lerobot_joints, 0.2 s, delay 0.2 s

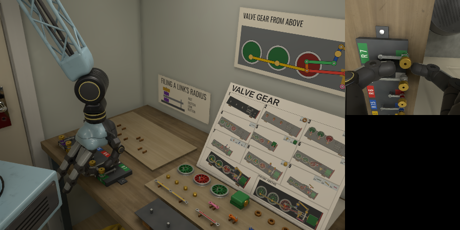R joints -31 43 -38 136 -105 -26 -40, 495 -19 37, 0 0 -100, -85 53 0, 26, tips 0 -24 158, 30 124 157, 0 25 161, -30 124 157. Torso joints 596. Base. Camera -212 -430 612, 87 23 -44, 26 -97 1
{"j1.pos": -30.7, "j2.pos": 43.4, "j3.pos": -37.6, "j4.pos": 136.1, "j5.pos": -104.6, "j6.pos": -25.9, "j7.pos": -40.4, "grip.pos": 17, "thumb_x.pos": 0.0, "thumb_y.pos": -24.2, "thumb_z.pos": 157.9, "index_x.pos": 30.3, "index_y.pos": 124.5, "index_z.pos": 156.8, "middle_x.pos": 0.0, "middle_y.pos": 24.7, "middle_z.pos": 161.0, "ring_x.pos": -30.3, "ring_y.pos": 124.4, "ring_z.pos": 157.1, "t1.pos": 596.2, "forward.pos": 0.0, "left.pos": 0.0, "turn_left.pos": 0.0}

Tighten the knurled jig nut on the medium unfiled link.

{"j1.pos": -29.3, "j2.pos": 43.2, "j3.pos": -37.1, "j4.pos": 137.9, "j5.pos": -101.6, "j6.pos": -25.0, "j7.pos": -45.4, "grip.pos": 14, "thumb_x.pos": 0.0, "thumb_y.pos": -24.6, "thumb_z.pos": 157.4, "index_x.pos": 30.3, "index_y.pos": 123.8, "index_z.pos": 157.5, "middle_x.pos": 0.0, "middle_y.pos": 21.5, "middle_z.pos": 160.2, "ring_x.pos": -30.3, "ring_y.pos": 124.4, "ring_z.pos": 157.7, "t1.pos": 596.7, "forward.pos": 0.0, "left.pos": 0.0, "turn_left.pos": 0.0}
